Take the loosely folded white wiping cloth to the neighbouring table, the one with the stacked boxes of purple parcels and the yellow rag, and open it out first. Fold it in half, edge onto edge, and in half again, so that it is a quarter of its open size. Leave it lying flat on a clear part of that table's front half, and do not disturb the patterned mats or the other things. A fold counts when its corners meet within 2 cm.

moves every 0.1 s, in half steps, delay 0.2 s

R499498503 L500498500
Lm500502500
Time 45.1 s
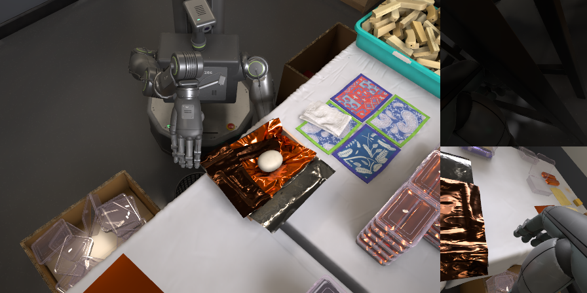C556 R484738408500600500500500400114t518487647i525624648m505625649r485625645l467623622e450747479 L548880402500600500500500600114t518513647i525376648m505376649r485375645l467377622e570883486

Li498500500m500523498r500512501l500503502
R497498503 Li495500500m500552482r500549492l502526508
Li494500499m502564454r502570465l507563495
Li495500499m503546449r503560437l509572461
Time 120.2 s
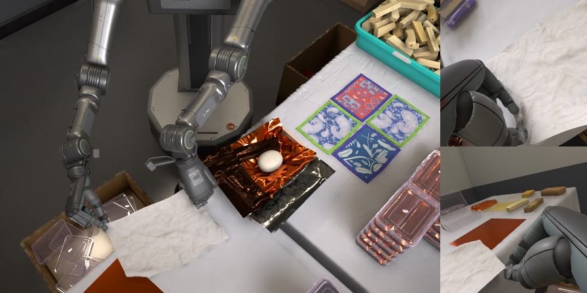C556 R417768355564559451456475414000t515547649i520560649m507554574r488551567l474550560e391753489 L481766377491598520444478580010t518464648i518424649m507448588r488452578l475454571e509711467

hold
L504496505
L507496508
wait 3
L504498505
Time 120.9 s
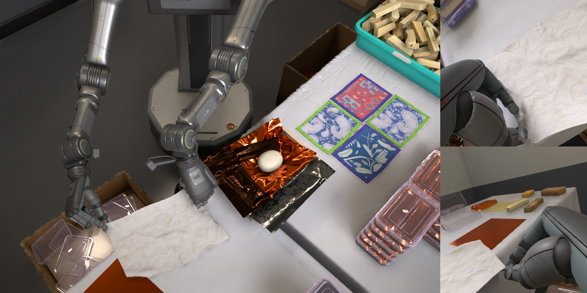C556 R417768355564559451456475414000t515547649i520560649m507554574r488551567l474550560e391753489 L482766378491598520444478580010t518464648i518424649m507448588r488452578l475454571e510712467

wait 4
L501478502496498501500
L500458500494498502500
L499442503492496503500
L497436505494494502500
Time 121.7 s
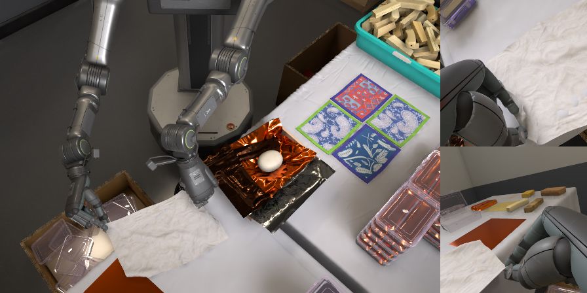C556 R417768355564559451456475414000t515547649i520560649m507554574r488551567l474550560e391753489 L482766378491598520444479580010t518464648i518424649m507448588r488452578l475454571e510713468

L497434509494494502500
L496430512496494501500
L496430514496494501500
L499432515498492501500
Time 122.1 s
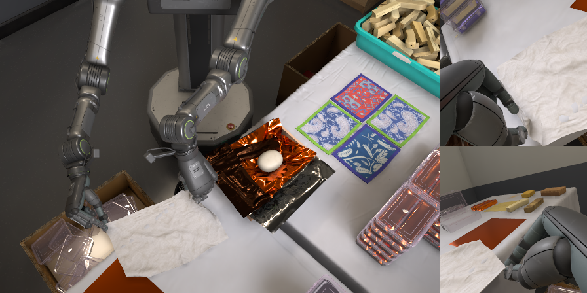C556 R417768355564559451456475414000t515547649i520560649m507554574r488551567l474550560e391753489 L481757378489598516442481579010t518464648i518424649m507448588r488452578l475454571e510713468

L500450513
hold
hold
hold
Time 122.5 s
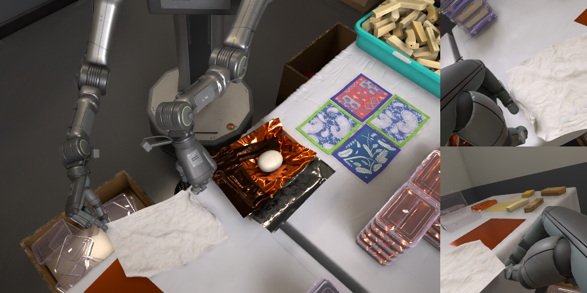C556 R417768355564559451456475414000t515547649i520560649m507554574r488551567l474550560e391753489 L480746379488598513439482577010t518464648i518424649m507448588r488452578l475454571e509711467

hold
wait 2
L501498502
hold
hold
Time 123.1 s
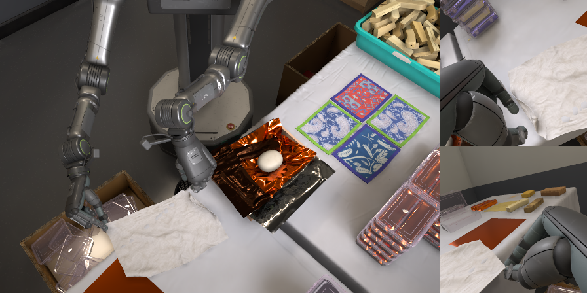C556 R417768355564559450456475414000t515547649i520560649m507554574r488551567l474550560e391753489 L480745379488598514438482577010t518464648i518424649m507448588r488452578l475454571e509711467

hold
hold
L501504496496514501500t500497500i500503500
L497512491494530502500t500495500i500505500
L496518487492542503500
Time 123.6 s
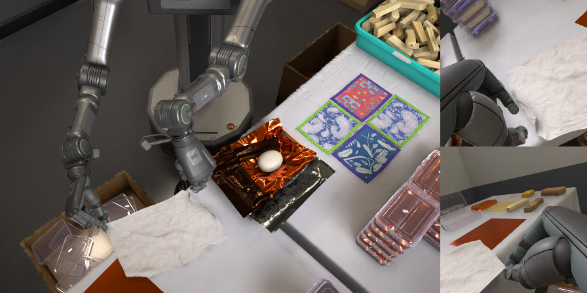C556 R417768355564559451456475414000t515547649i520560649m507554574r488551567l474550560e391753489 L480745379488598514438482577010t518464648i518424649m507448588r488452578l475454571e509711467

L495522485492546503500t500496500i501505500
L495522485491546503500t500496500i501505500
L497522484491546503500i500504500
L495522485491548503500i500502499
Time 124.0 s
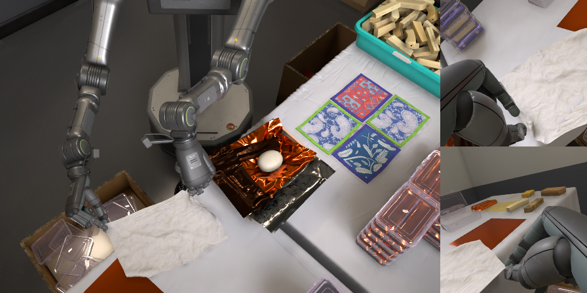C556 R417768355564559451456475414000t515547649i520560649m507554574r488551567l474550560e391753489 L479748377490599513454484587003t518460648i519429649m507448588r488452578l475454571e511714468

L495522485491548503500t500494498i501506498m500500498r500500498l500500498
L495524485491546503500t500498500i500500501m500500501r500501500l500499500
L495522485491546503500t500497499i500503500m500500499r500500499
L495522485489544504500t501494498i501507498m500500497r500499498l500499498
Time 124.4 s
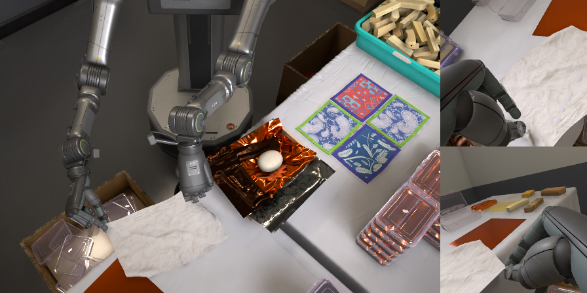C556 R417768355564559451456475414000t515547649i520560649m507554574r488551567l474550560e391753489 L478752374492599511479488597000t518456648i520435648m507448588r488452578l475454571e514719468

L495522485488542502500t500501501i500498500m500500501r500500501l500501500
L496524487486540503500m500500502
L496522487486536503500i499496501l500500501
L496524489487532504500l501500501
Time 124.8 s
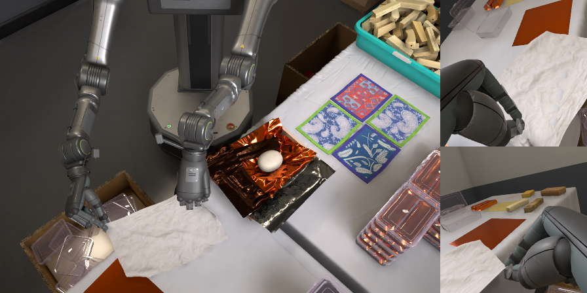C556 R417768355564559450456475414000t515547649i520560649m507554574r488551567l474550560e391753489 L477756371493599507504493600000t519453647i520437648m507448586r488452577l474453569e518722469

L499526492489528504500
L503532497491524503500
L507536502492518503500
L511536509497514503500
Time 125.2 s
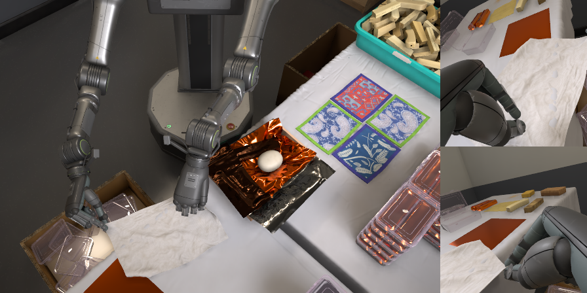C556 R417768355564559450456475414000t515547649i520560649m507554574r488551567l474550560e391753489 L476760368493600502524500597000t518455648i519433649m507448589r488452579l475454571e520724469

L515530514499510503500
L519518519501508502500
L523508524503506501500
L526502527504504501500
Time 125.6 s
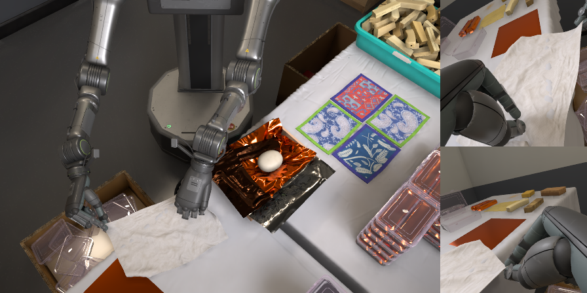C556 R417768355564559451456475414000t515547649i520560649m507554574r488551567l474550560e391753489 L477766368492600500533503594000t518455648i519433650m507448589r488452579l475454571e523729470

L526498527504502501500
L526498527504500501500
L528498526506500498500
L528498526505498496500
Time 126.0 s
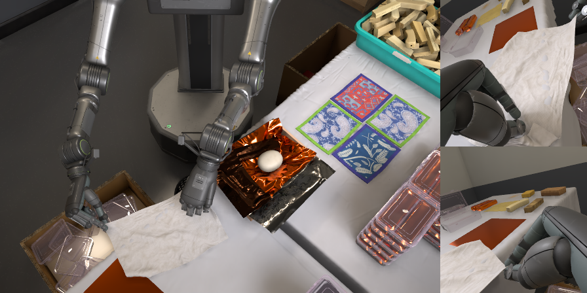C556 R417768355564559451456475414000t515547649i520560649m507554574r488551567l474550560e391753489 L481767372491600502535502594000t518455648i519433650m507448589r488452579l475454571e526733472

L528496526506498494500
L523494526508496493500
L521490525509496490500
L515478520509496489500
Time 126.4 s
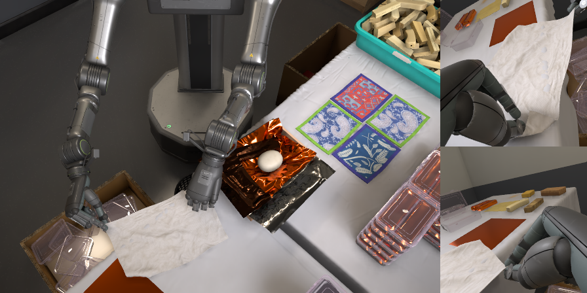C556 R417768355564559451456475414000t515547649i520560649m507554574r488551567l474550560e391753489 L485767376493600504534499594000t518455648i519433649m507448589r488452579l475454571e528737474

L508462516507496489500
L499438515503498491500
L492416515499498492500
L488400515498500494500
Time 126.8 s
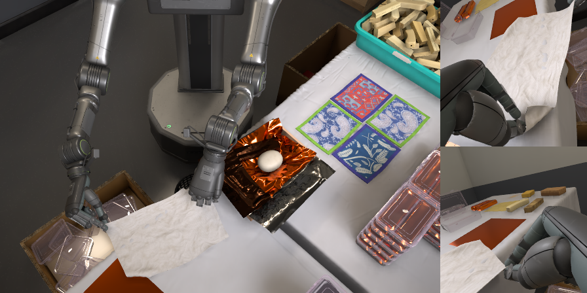C556 R417768355564559451456475414000t515547649i520560649m507554574r488551567l474550560e391753489 L488764380499600509532492595000t518455648i519433649m507448589r488452579l475454571e527736474

L488398515496500495500
L491424511
hold
hold
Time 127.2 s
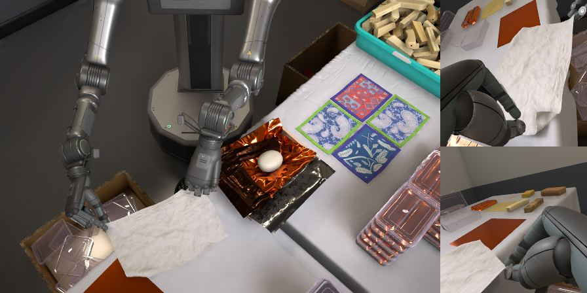C556 R417768355564559450456475414000t515547649i520560649m507554574r488551567l474550560e391753489 L486751381502600508531492595000t518455648i519433649m507448589r488452579l475454571e525732472

hold
hold
hold
hold
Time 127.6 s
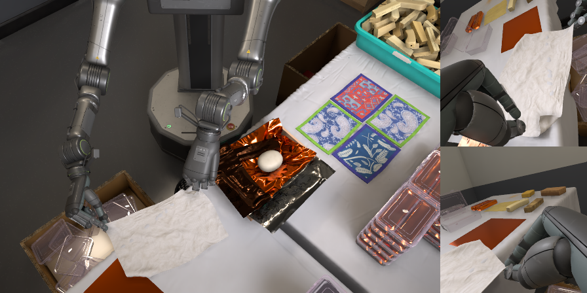C556 R417768355564559451456475414000t515547649i520560649m507554574r488551567l474550560e391753489 L485746382503600507531492595000t518455648i519433649m507448589r488452579l475454571e524730471

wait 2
R503496501 L495524485497492505500
R502494499498500501500 L487550467492486509500
R502496499 L482572453490480514500
R501498502 L479576450488480515500
L482572460487482513500
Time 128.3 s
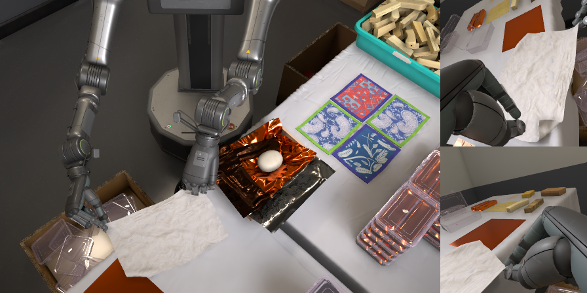C556 R417768355564559450456474414000t515547649i520560649m507554574r488551567l474550560e391753489 L484750379500600506527495596000t518455648i519433649m507448589r488452579l475454571e524730471

R502496506 L487566475491484510500
L493556492494488506500
L498546507497492505500
L499530522501494504500
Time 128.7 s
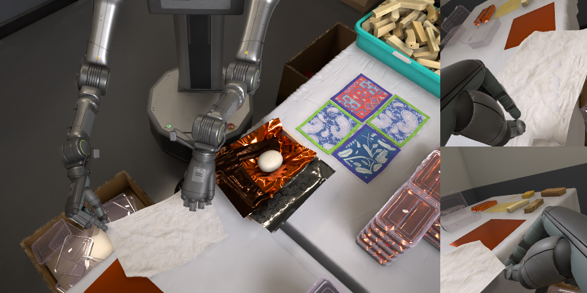C556 R417768355564559450456474414000t515547649i520560649m507554574r488551567l474550560e391753489 L481762372493600500518501598000t518455648i519433649m507448589r488452579l475454571e522732473

L500518532
L500508536503498501500
L499502540504500499500
L499498540504502501500
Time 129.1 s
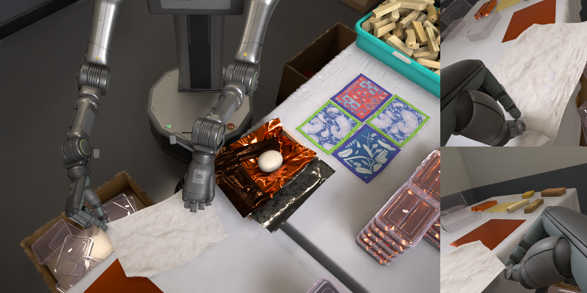C556 R417768355564559450456474414000t515547649i520560649m507554574r488551567l474550560e391754490 L480768376491600500514501599000t518455648i519433649m507448589r488452579l475454571e521738477

L500496542
L500498542505502503500
L500498542505504503500
L501498540508504504500
